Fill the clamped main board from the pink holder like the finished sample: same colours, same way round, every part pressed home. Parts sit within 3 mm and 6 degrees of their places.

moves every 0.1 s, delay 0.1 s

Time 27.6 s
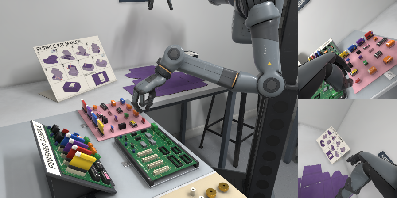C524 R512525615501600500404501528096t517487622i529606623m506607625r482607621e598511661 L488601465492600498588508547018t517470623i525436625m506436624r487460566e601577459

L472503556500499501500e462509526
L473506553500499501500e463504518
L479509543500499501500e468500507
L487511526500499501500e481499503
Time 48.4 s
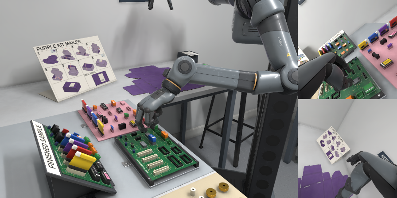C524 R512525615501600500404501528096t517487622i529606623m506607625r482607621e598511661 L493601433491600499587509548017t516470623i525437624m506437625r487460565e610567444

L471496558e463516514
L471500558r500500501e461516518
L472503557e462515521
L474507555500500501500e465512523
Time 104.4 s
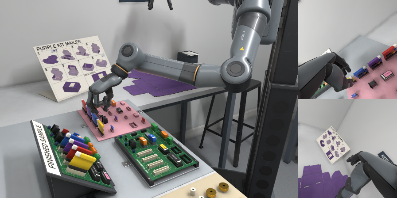C524 R512525615501600500404501528096t517487622i529606623m506607625r482607621e598511661 L449596454491600497587509549021t517472624i525435625m506434625r487460567e561562440

L490504508
L497503502
L500504500
L501503500
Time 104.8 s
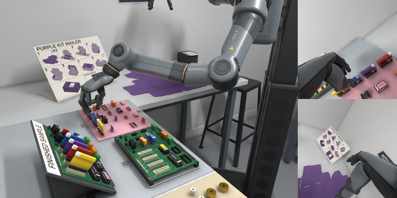C524 R512525615501600500404501528096t517487622i529606623m506607625r482607621e598511661 L443598458491600497586509549021t517472624i525435625m506434625r487460567e555563444

hold
hold
hold
L500501500
hold
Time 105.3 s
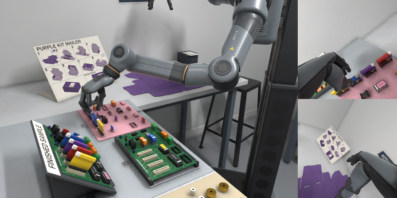C524 R512525615501600500404501528096t517487622i529606623m506607625r482607621e598511661 L444599458491600497586510549021t517472624i525435625m506434625r487460567e556563444

L500500500
hold
L500503500t500499500m500501500
L500510500501500499500t501494499i500502500m500503499r500500499
L500513500t500497500m500503500r500500501
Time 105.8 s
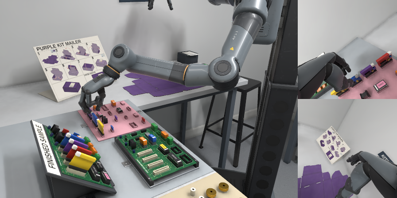C524 R512525615501600500404501528096t517487622i529606623m506607625r482607621e598511661 L443599458491600497586510549020t517472624i525435625m506435625r487460567e556563444

L500511500t500497500i500501500m500502500r500499500
L500508500t500494498i500503499m500503499r500500499
L501505500t500499500i500501500m500501500r500500499
L501502500t501495499i500503500m500503499r500500499
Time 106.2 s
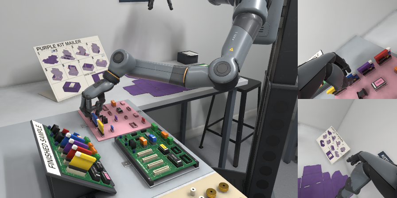C524 R512525615501600500404501528096t517487622i529606623m506607625r482607621e598511661 L443604458492600498587508549013t517467623i525437624m506438624r487459566e556564445

L500501500t500503501i500499501m500499501r500500501
Li500501500m500500501
hold
L500500500
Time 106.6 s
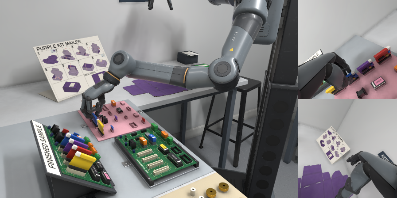C524 R512525615501600500404501528096t517487622i529606623m506607625r482607621e598511661 L444605458492600498587508549011t517466623i525438625m506439625r487460566e556564446

hold
Lm500500499
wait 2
Lt500495500i500504500m500505500
Lm500504500
Li500504500m500504500
Lt500499500i500505500m500505500
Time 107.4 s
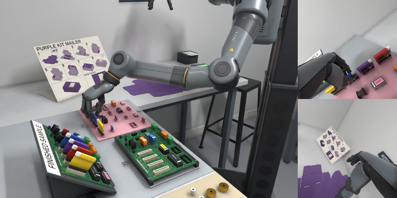C524 R512525615501600500404501528096t517487622i529606623m506607625r482607621e598511661 L443605458492600498587508549009t517466624i525441625m506441624r487460567e556564446

Lt500497499i500501500m500501500
Lt501492497i500503498m500503498r500500498
Lt502486495i500504498m500504497r500500497
Lm500505497
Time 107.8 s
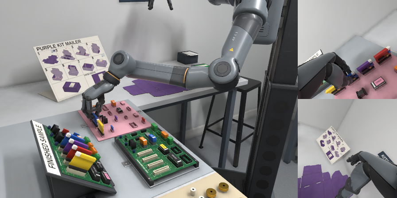C524 R512525615501600500404501528096t517487622i529606623m506607625r482607621e598511661 L444605458492600498587508549005t517465624i524443625m506443625r487460567e556564446

L500495500t501488496i500506498r500500497
L500487500r500500497
L500474500
L500460499r500500497e494490491
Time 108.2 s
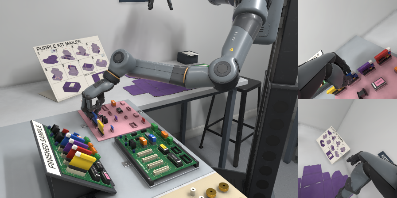C524 R512525615501600500404501528096t517487622i529606623m506607625r482607621e598511661 L443603458491600498587508549003t517463623i524443624m506443624r487460562e556564445

L507455491500493500500
L521462476500479499500
L533474465500469499500r500499497
L538485460500465499500
